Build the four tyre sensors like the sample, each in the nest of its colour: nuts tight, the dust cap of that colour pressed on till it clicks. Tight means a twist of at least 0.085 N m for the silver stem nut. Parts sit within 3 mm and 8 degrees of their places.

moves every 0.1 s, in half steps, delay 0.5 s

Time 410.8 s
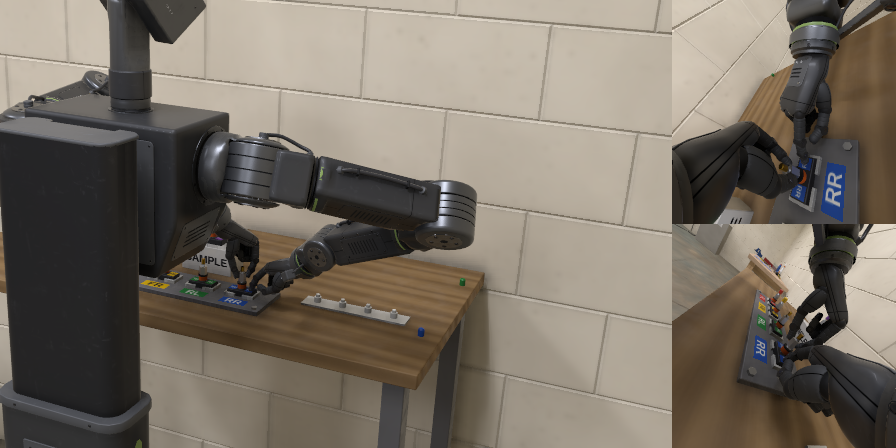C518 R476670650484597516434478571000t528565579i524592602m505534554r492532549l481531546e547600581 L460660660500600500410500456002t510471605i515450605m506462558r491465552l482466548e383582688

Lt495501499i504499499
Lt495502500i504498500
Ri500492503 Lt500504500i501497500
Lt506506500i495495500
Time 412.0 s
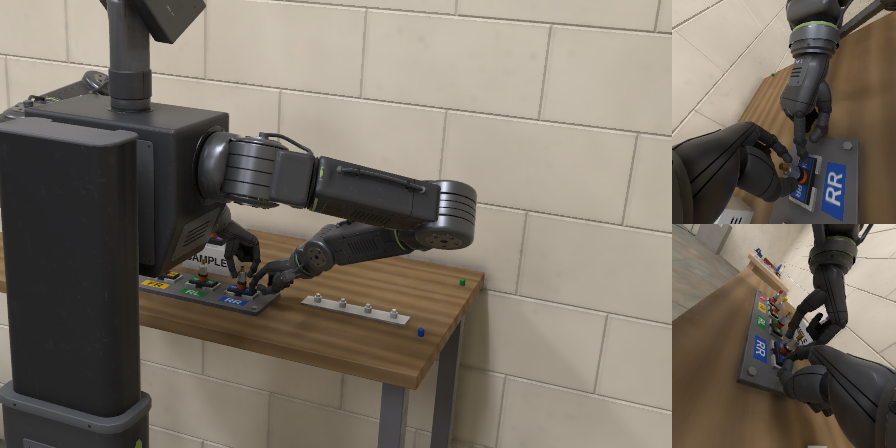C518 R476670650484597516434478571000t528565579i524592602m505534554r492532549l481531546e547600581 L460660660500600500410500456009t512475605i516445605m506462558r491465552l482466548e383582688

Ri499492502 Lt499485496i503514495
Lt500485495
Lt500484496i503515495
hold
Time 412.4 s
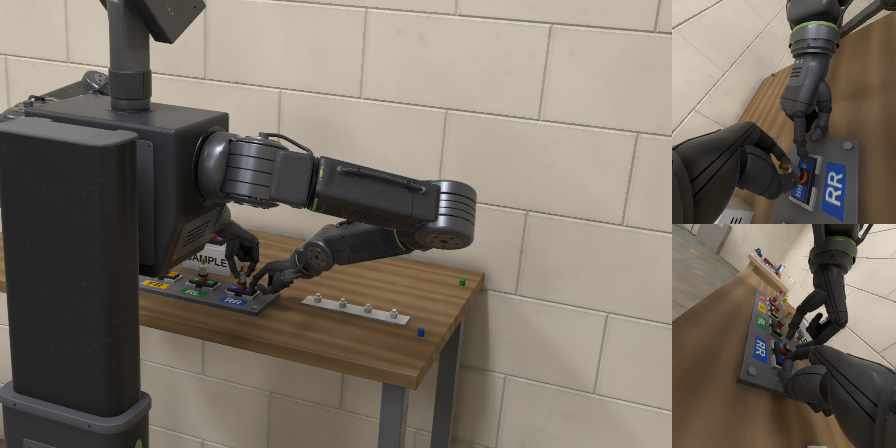C518 R476670650484597516434478571000t528565579i524592602m505534554r492532549l481531546e547600581 L460660660500600500410500456003t513471604i513449605m506462558r491465552l482466548e383582688

Lt502484496
Ri499491503
Lt498498500i503502500
Lt496500500i505500500
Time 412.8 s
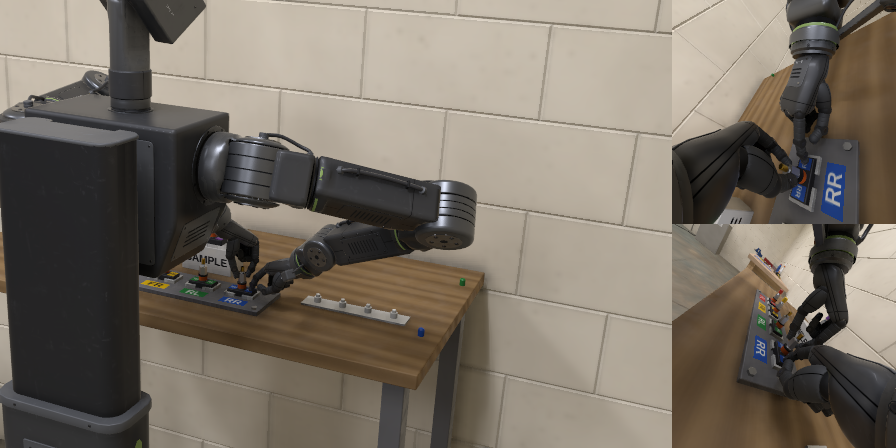C518 R476670650484597516434478571000t528565579i524592602m505534554r492532549l481531546e547600581 L460660660500600500410500456002t510471605i515450605m506462558r491465552l482466548e383582688

Ri499492503 Lt495501499i506499499
Lt497502499i502498499
L499500498t502505500i497496500
Lt508506500i492495500
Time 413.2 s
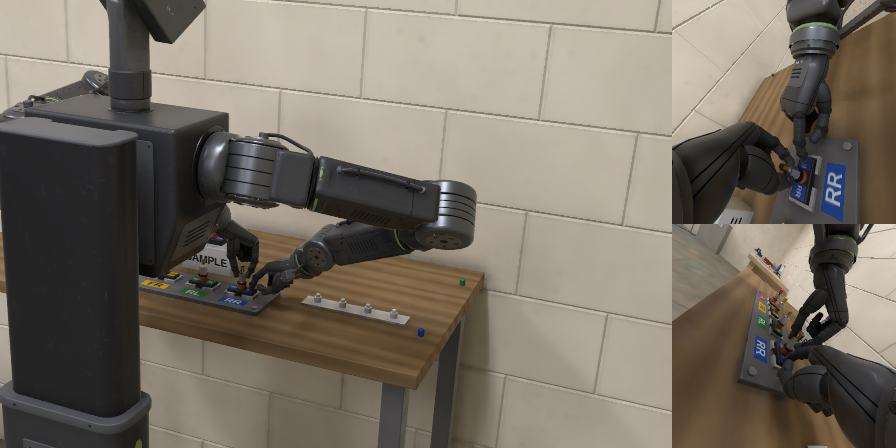C518 R476670650484597516434478571000t528565579i524592602m505534554r492532549l481531546e547600581 L460660660500600500410500456000t507469605i519451605m506462558r491465552l482466548e383582688

Lt512505500i490496500
Lt509501499i492499499
Ri500492503 Lt505494499i497506499
Lt502486497i501513497
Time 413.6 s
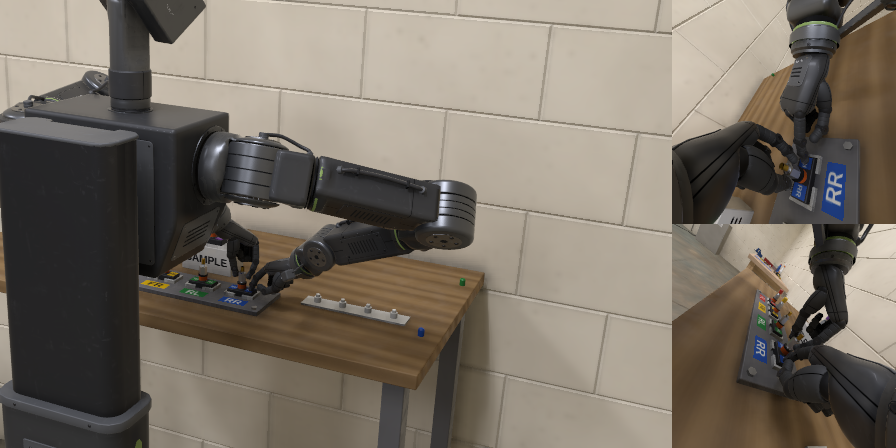C518 R476670650484597516434478571000t528565579i524592602m505534554r492532549l481531546e547600581 L460660660500600500410500456002t502470604i524450605m506462558r491465552l482466548e383582688

Lt501484496i502516496
Ri500493502 Lt497485496
Lt497486496i502515495
Lt498485496i503515495
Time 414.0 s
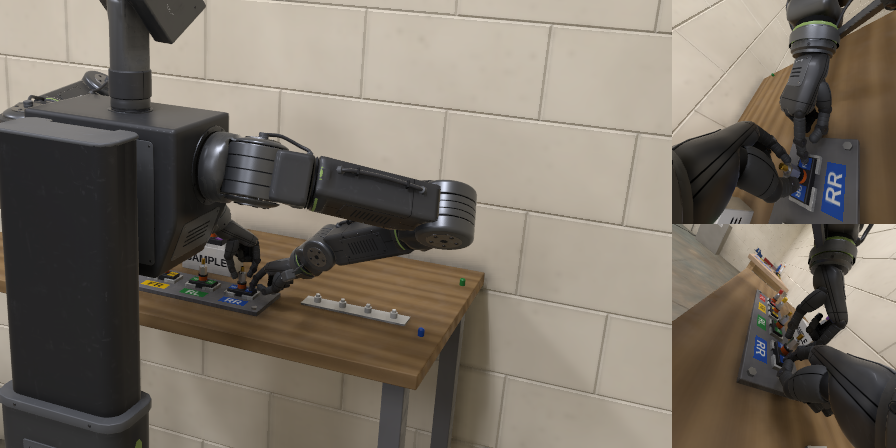C518 R476670650484597516434477571000t528565579i524592602m505534554r492532549l481531546e547600581 L460660660500600500410500456008t514475604i513446605m506462558r491465552l482466548e383582688

Ri499492502
Lt500484495i503514494
Lt501483495i503514494
hold
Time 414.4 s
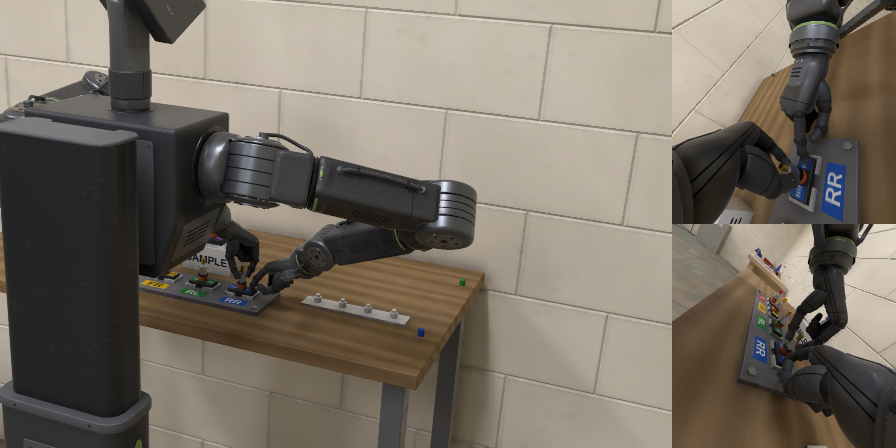C518 R476670650484597516434477571000t528565579i524592602m505534554r492532549l481531546e547600581 L460660660500600500410500456003t514472604i513449605m506462558r491465552l482466548e383582688

Lt503484496i501514495
Lt504484496i498514495
Lt497499500i502501500
Lt495502500i504498500
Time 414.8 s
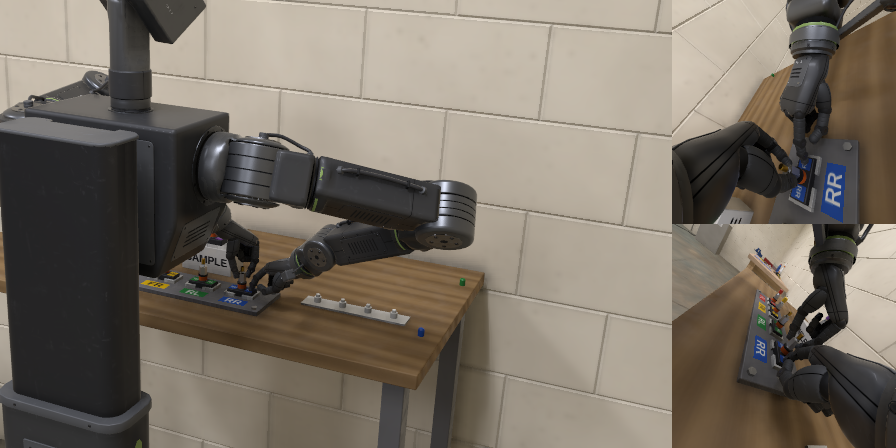C518 R476670650484597516434478571000t528565579i524592602m505534554r492532549l481531546e547600581 L460660660500600500410500456002t509471605i516450605m506462558r491465552l482466548e383582688

hold
Lt501504500i500496500
Lt507506500i494494500
Lt511506500i490495500
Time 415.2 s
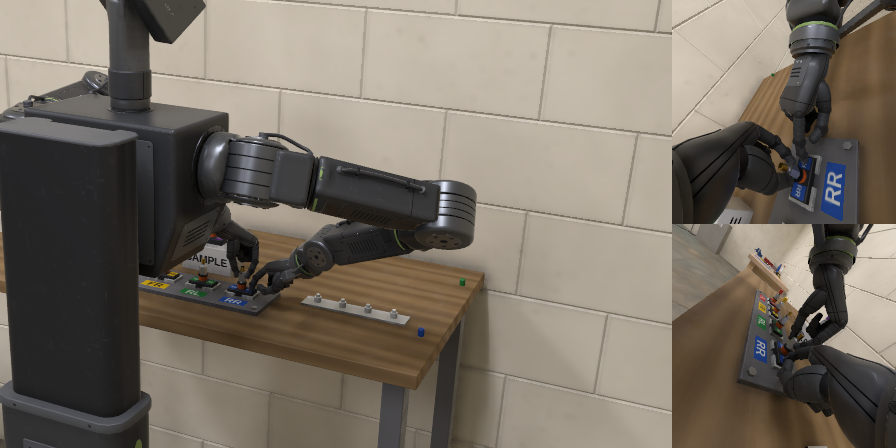C518 R476670650484597516434478571000t528565579i524592602m505534554r492532549l481531546e547600581 L460660660500600500410500456000t506468604i520452605m506462558r491465552l482466548e383582688

Lt510503500i491498500
Lt506497499i495504499
Lt503489498i499511498
Ri500492503 Lt502484496i502515496
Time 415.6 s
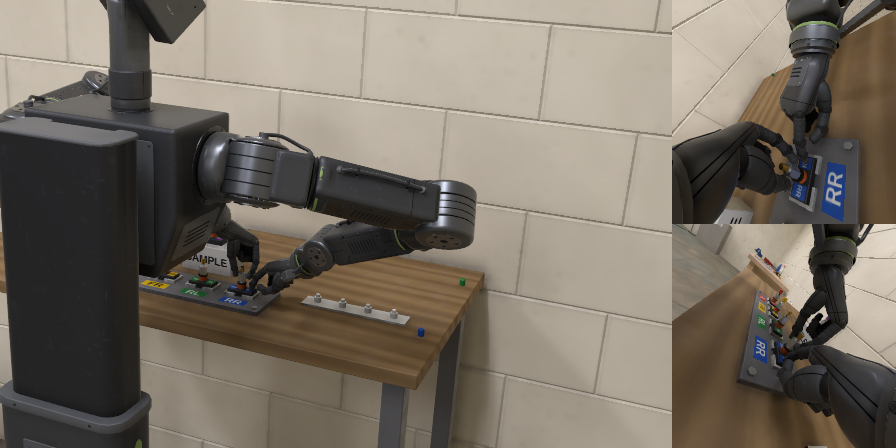C518 R476670650484597516434478571000t528565579i524592602m505534554r492532549l481531546e547600581 L460660660500600500410500456001t502470604i524450605m506462558r491465552l482466548e383582688

Lt498485496i503515496
Li503514495
Li502514495
Lt500485495i502514494
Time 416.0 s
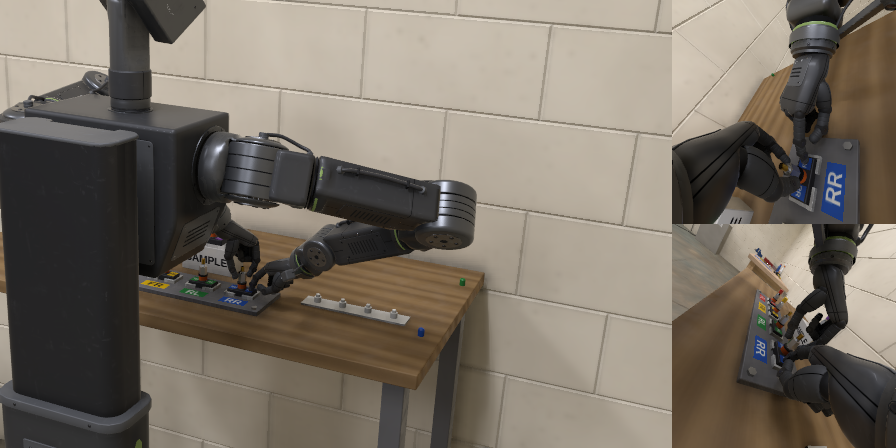C518 R476670650484597516434478571000t528565579i524592602m505534554r492532549l481531546e547600581 L460660660500600500410500456006t514474604i513447605m506462558r491465552l482466548e383582688

hold
Ri499492503 Lt502484496i502514495
Lt503484496
Li500514495
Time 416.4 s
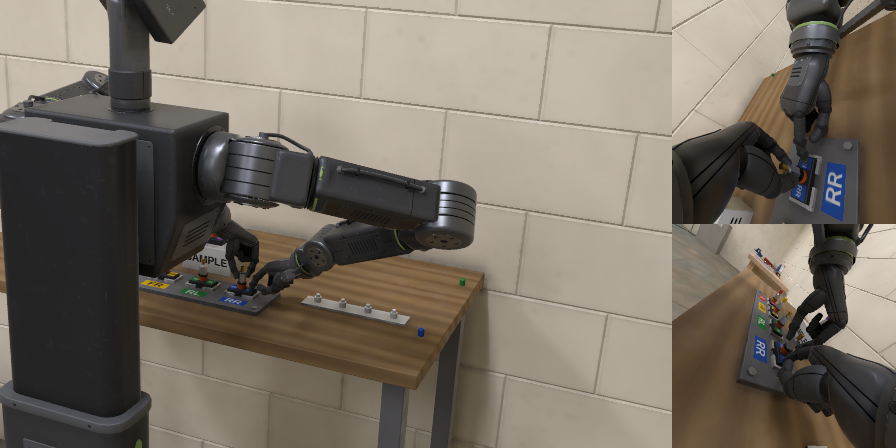C518 R476670650484597516434478571000t528565579i524592602m505534554r492532549l481531546e547600581 L460660660500600500410500456003t512471604i515450605m506462558r491465552l482466548e383582688

Ri499492502 Lt504484496
Lt498498500i502501500
Lt496501500i503498500
Lt496502500i503497500
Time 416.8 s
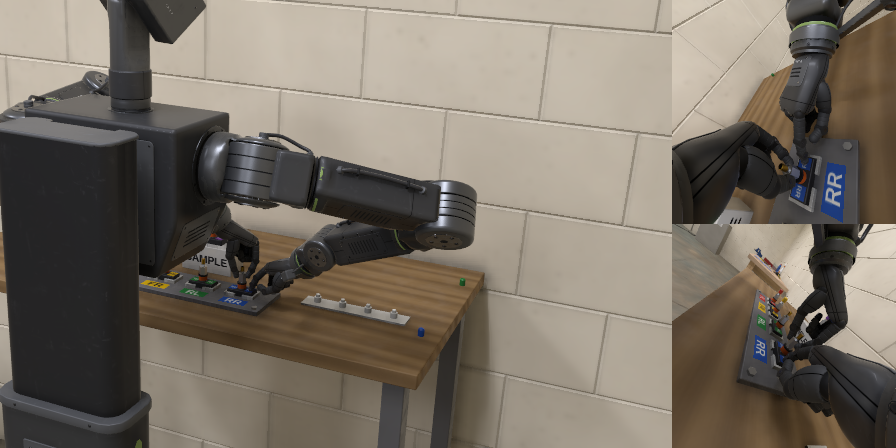C518 R476670650484597516434477571000t528565579i524592602m505534554r492532549l481531546e547600581 L460660660500600500410500456001t508470604i518451605m506462558r491465552l482466548e383582688

Lt499504500i501496500
Lt504506500i496495500
Lt510506500i491495500
Lt512504500i490496500
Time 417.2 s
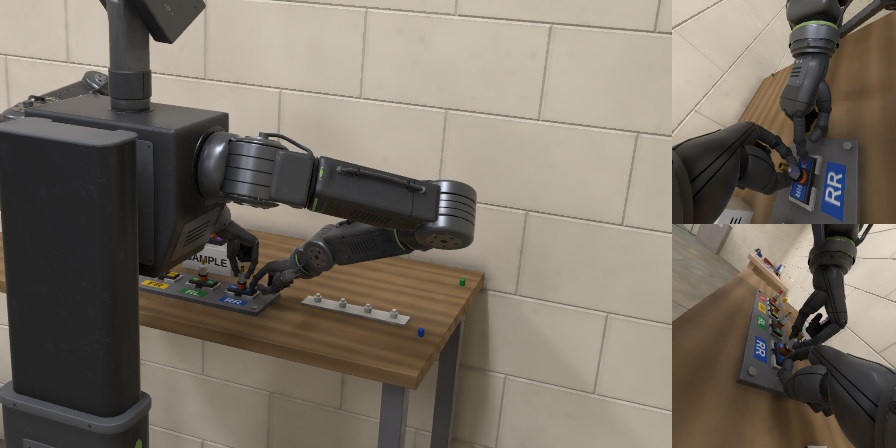C518 R476670650484597516434477571000t528565579i524592602m505534554r492532549l481531546e547600581 L460660660500600500410500456000t505468604i522453605m506462558r491465552l482466548e383582688

Lt508500500i493501500
Lt504492498i498508498
Lt501486496i501515496
Lt500484496i502515496
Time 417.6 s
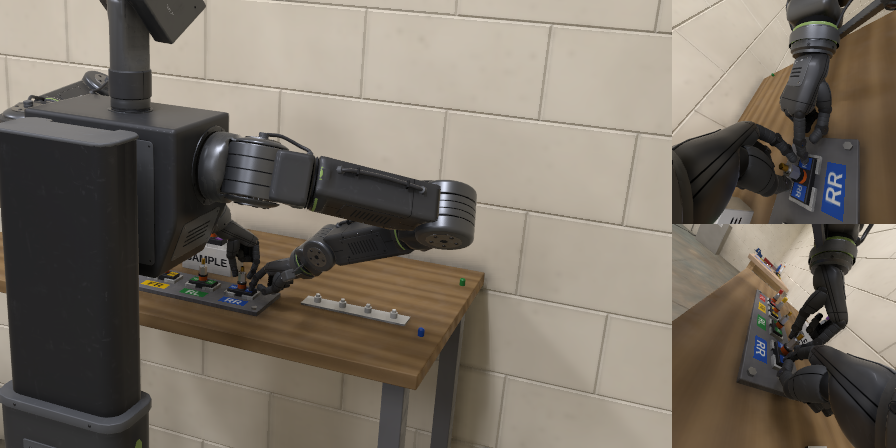C518 R476670650484597516434478571000t528565579i524592602m505534554r492532549l481531546e547600581 L460660660500600500410500456004t503472604i523448605m506462558r491465552l482466548e383582688

Lt497486496
Li503514495
Lt498486495
Lt499485495
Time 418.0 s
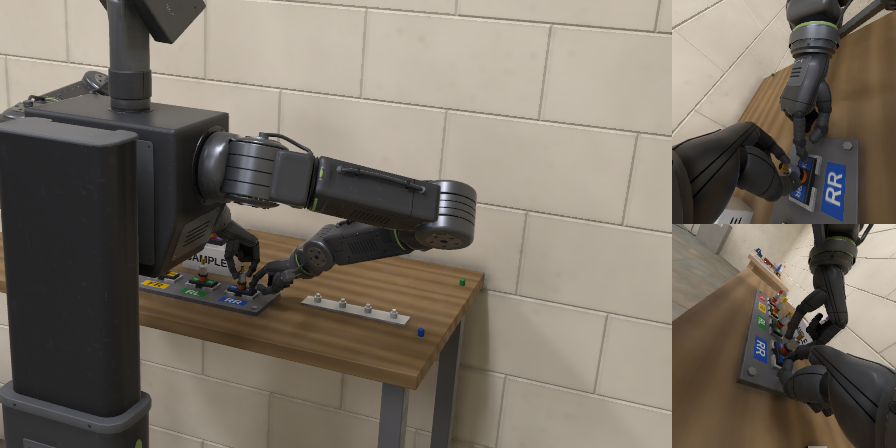C518 R476670650484597516434478571000t528565579i524592602m505534554r492532549l481531546e547600581 L460660660500600500410500456006t514473604i513448605m506462558r491465552l482466548e383582688

Lt500484496i502514495
Li502514495
Lt502484496
Lt503484496i500515495
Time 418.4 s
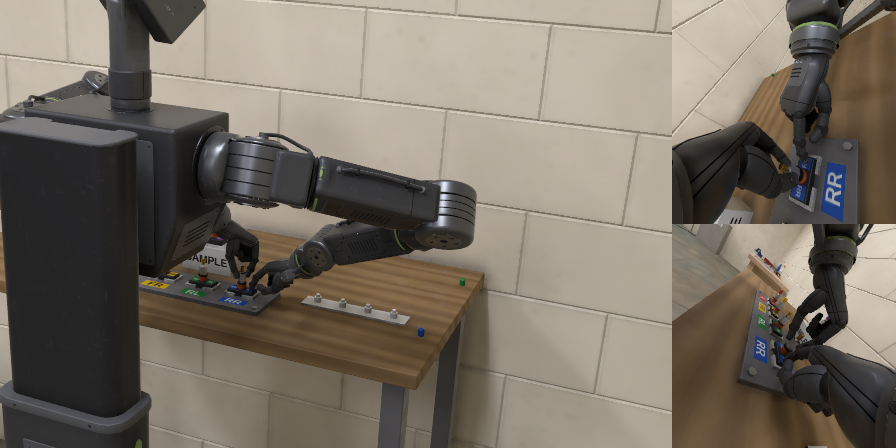C518 R476670650484597516434478571000t528565579i524592602m505534554r492532549l481531546e547600581 L460660660500600500410500456003t512471604i514450605m506462558r491465552l482466548e383582688

Ri500492503
Lt496499500i504501500
Lt495501499i506499499
Lt496502499i504497499
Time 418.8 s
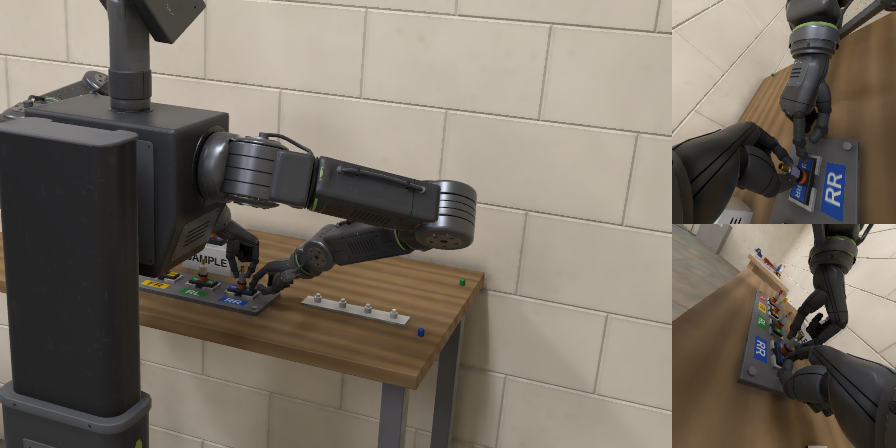C518 R476670650484597516434478571000t528565579i524592602m505534554r492532549l481531546e547600581 L460660660500600500410500456001t508470605i518451605m506462558r491465552l482466548e383582688

Lt502505500i499495500
Lt507506500i493494500
Ri499493502 Lt511505500i490495500
Lt509501500i491499500
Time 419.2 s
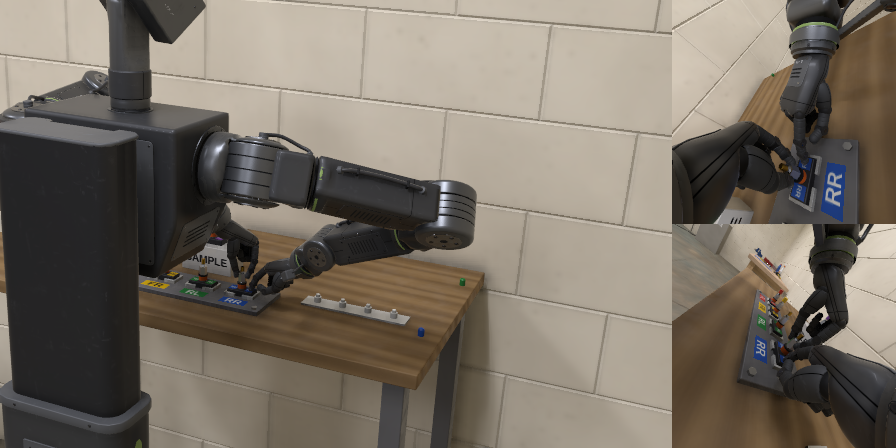C518 R476670650484597516434478571000t528565579i524592602m505534554r492532549l481531546e547600581 L460660660500600500410500456000t505469605i521452606m506462558r491465552l482466548e383582688

Lt506495499i496505499
Lt502488497i500513497
Lt501484496i502516496
Lt497486496i502515496
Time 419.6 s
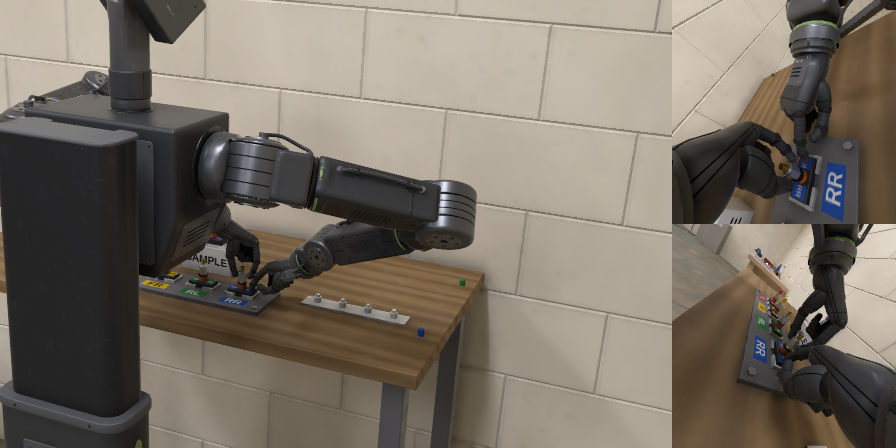C518 R476670650484597516434477571000t528565579i524592602m505534554r492532549l481531546e547600581 L460660660500600500410500456007t507474605i520447605m506462558r491465552l482466548e383582688

hold
Lt498486496i503514495
Ri500492502 Lt499485495i503514494
Lt500484495
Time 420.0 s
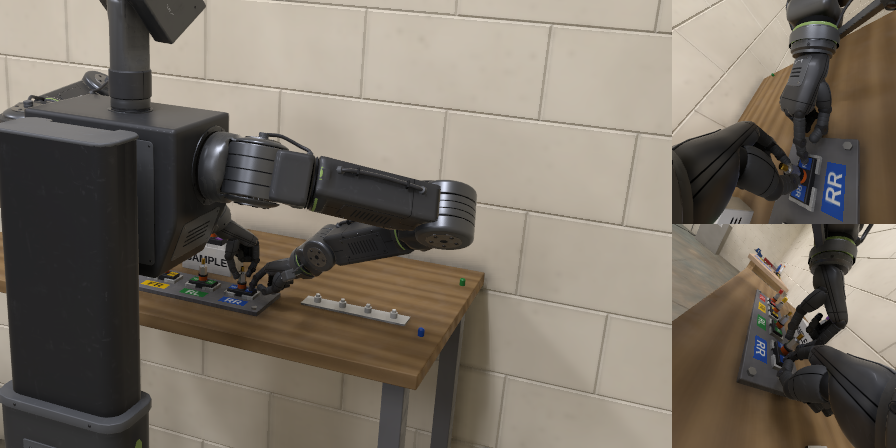C518 R476670650484597516434478571000t528565579i524592602m505534554r492532549l481531546e547600581 L460660660500600500410500456004t514472604i513449605m506462558r491465552l482466548e383582688

Li502514494
Ri499492503 Lt502483496i502514495
hold
Li499514495
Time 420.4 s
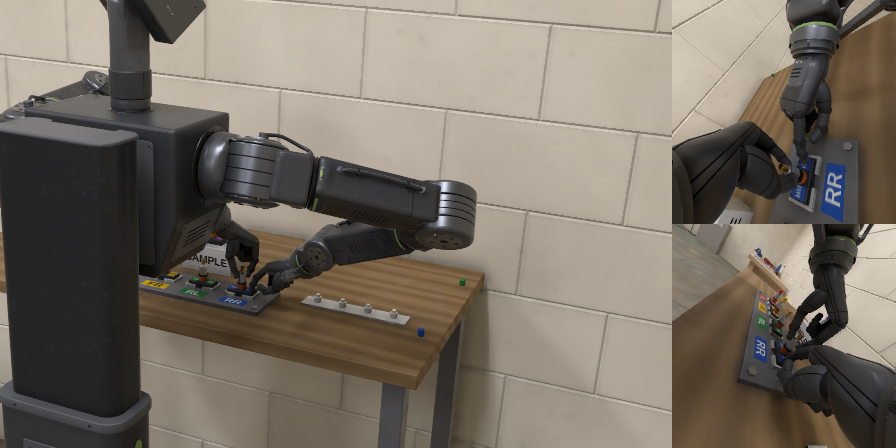C518 R476670650484597516434478571000t528565579i524593602m505534554r492532549l481531546e547600581 L460660660500600500410500456003t511472605i515450605m506462558r491465552l482466548e383582688

Lt497499500i502501500
Lt496501500i504499500
Lt496502500i504498500
Lt500504500i501496500
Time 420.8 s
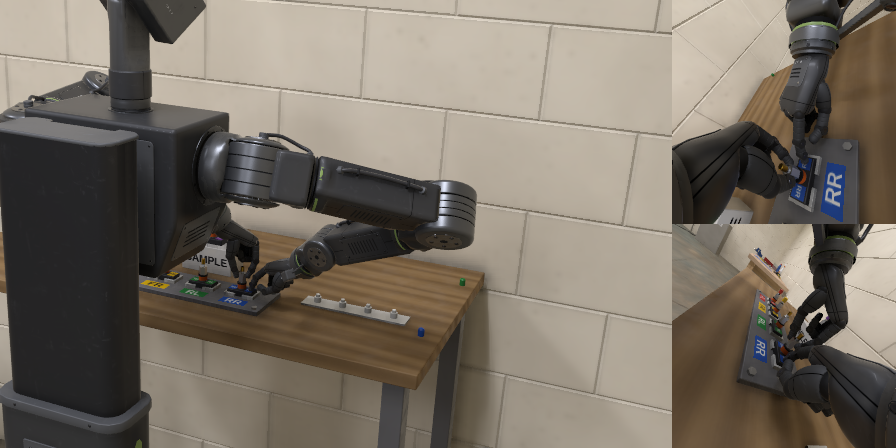C518 R476670650484597516434478571000t528565579i524592602m505534554r492532549l481531546e547600581 L460660660500600500410500456000t507469604i519452605m506462558r491465552l482466548e383582688

Lt505506500i495494500
Lt510506500i490494500
Lt511504500i490497500
Lt507498499i494502499
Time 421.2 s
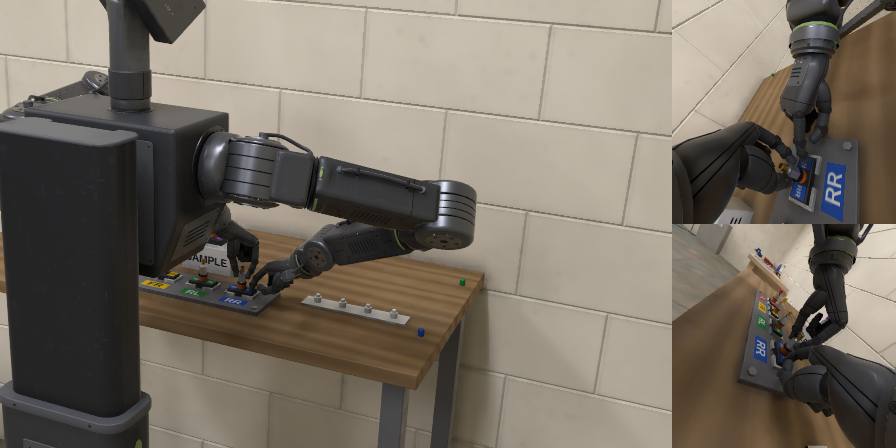C518 R476670650484597516434478571000t528565579i524592602m505534554r492532549l481531546e547600581 L460660660500600500410500456000t503469605i523452605m506462558r491465552l482466548e383582688

Lt504490498i499510498
Lt501485496i501515496
Lt498485496i502515496
hold
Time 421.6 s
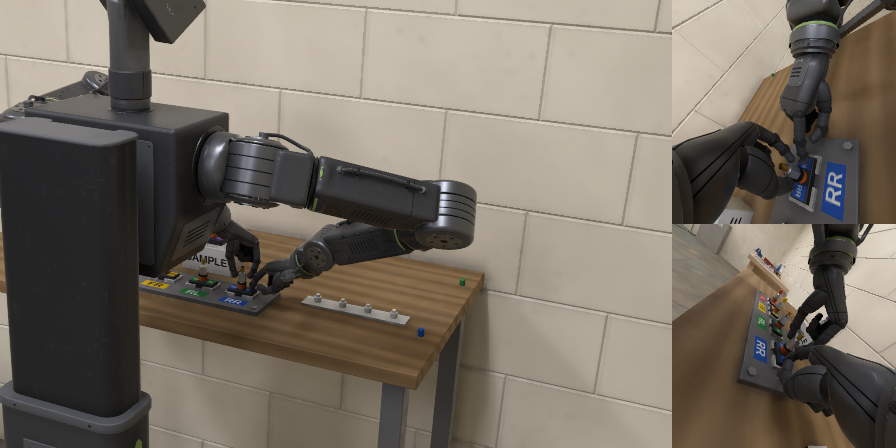C518 R476670650484597516434478571000t528565579i524592602m505534554r492532549l481531546e547600581 L460660660500600500410500456008t509475605i517445605m506462558r491465552l482466548e383582688

Lt498486496i503514495
Lt499485496
Li503514494
Lt501484495
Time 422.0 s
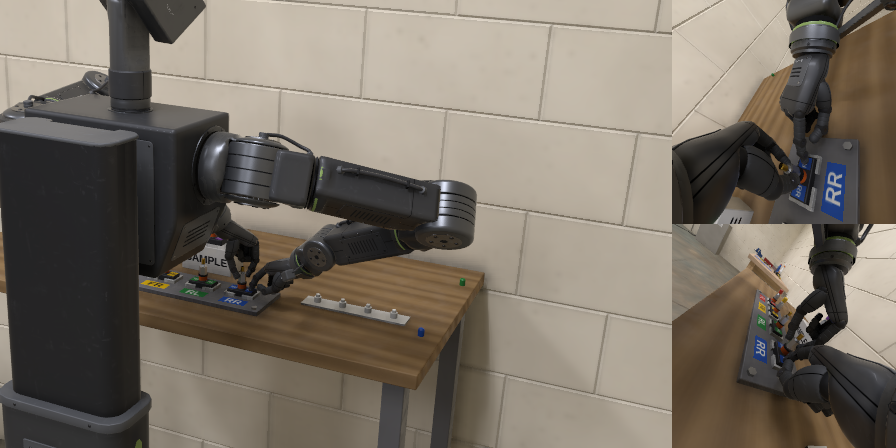C518 R476670650484597516434478571000t528565579i524592602m505534554r492532549l481531546e547600581 L460660660500600500410500456003t514472604i513449605m506462558r491465552l482466548e383582688

Li502514495
Lt502483496
Li501514495
Lt497497500i503502500
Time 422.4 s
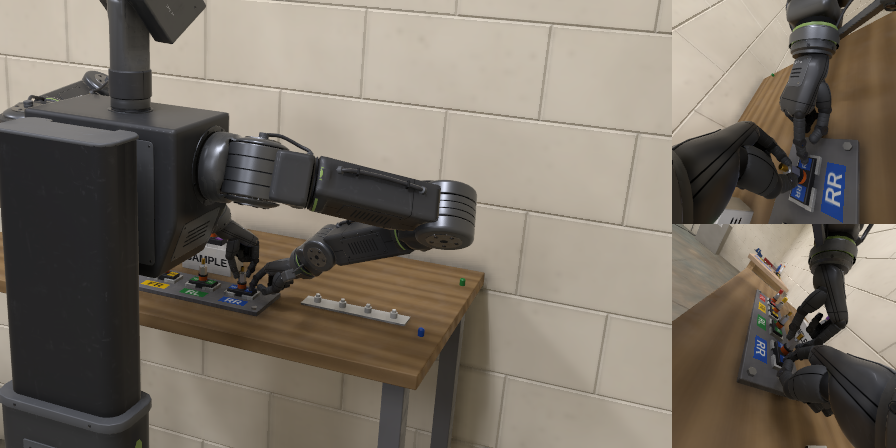C518 R476670650484597516434478571000t528565579i524592602m505534554r492532549l481531546e547600581 L460660660500600500410500456002t511471605i515450605m506462558r491465552l482466548e383582688

Lt496500500i504500500
Lt495502500i504498500
Lt498503500i502497500
Lt503505500i497495500
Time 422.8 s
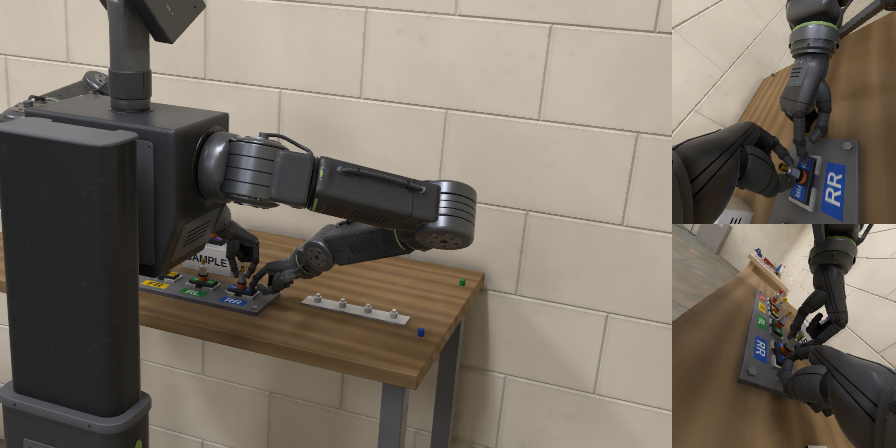C518 R476670650484597516434478571000t528565579i524592602m505534554r492532549l481531546e547600581 L460660660500600500410500456000t507469605i519451605m506462558r491465552l482466548e383582688

Lt509506500i492495500
Lt512505500i490496500
Lt509501499i492500499
Lt505494498i497506498
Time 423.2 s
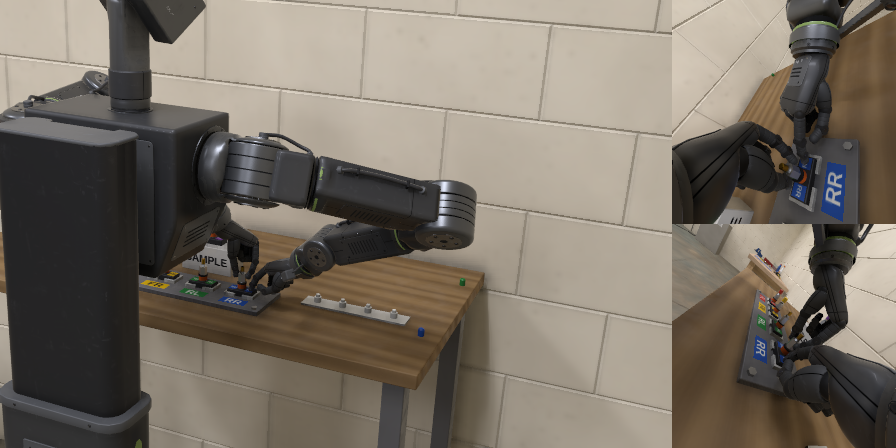C518 R476670650484597516434478571000t528565579i524592602m505534554r492532549l481531546e547600581 L460660660500600500410500456000t502470605i524451605m506462558r491465552l482466548e383582688

Lt502486497i501513497
Lt501484496i502515496
Lt497486496i502514496
Li502514495
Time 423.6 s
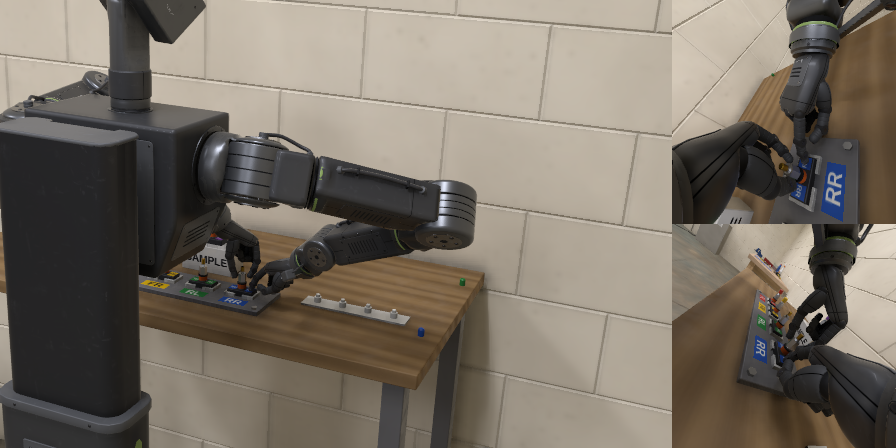C518 R476670650484597516434478571000t528565579i524592602m505534554r492532549l481531546e547600581 L460660660500600500410500456009t512475605i515446605m506462558r491465552l482466548e383582688

Lt498486495
Lt499485496i503514495
Lt500484496
Li503515495
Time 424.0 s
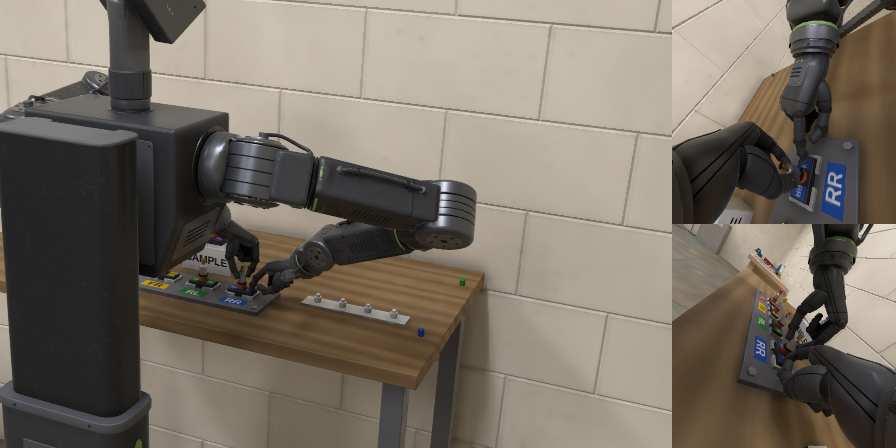C518 R476670650484597516434478571000t528565579i524592602m505534554r492532549l481531546e547600581 L460660660500600500410500456003t515471604i513449605m506462558r491465552l482466548e383582688

Lt502484496
Lt503484496
Lt504484496i499514495
Lt496499500i503501500
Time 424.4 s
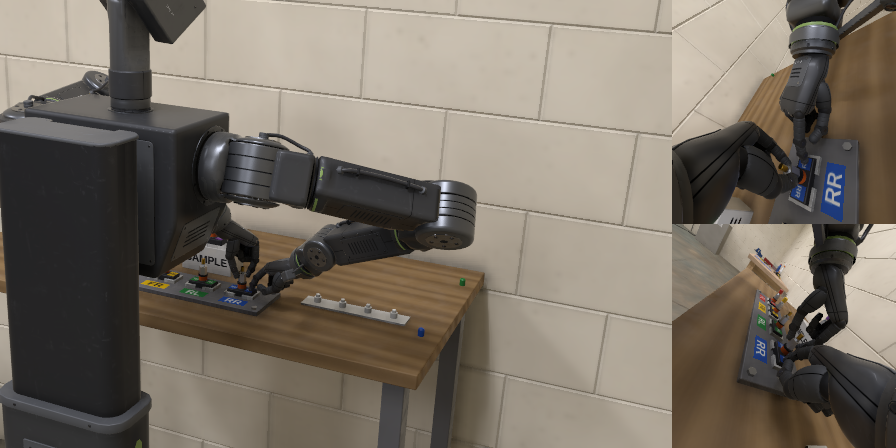C518 R476670650484597516434478571000t528565579i524592602m505534554r492532549l481531546e547600581 L460660660500600500410500456002t511471605i515450605m506462558r491465552l482466548e383582688

Lt495501500i505498500
Lt496502500
Ri500491502 Lt501504500i500495500
L499500498t507506500i494494500
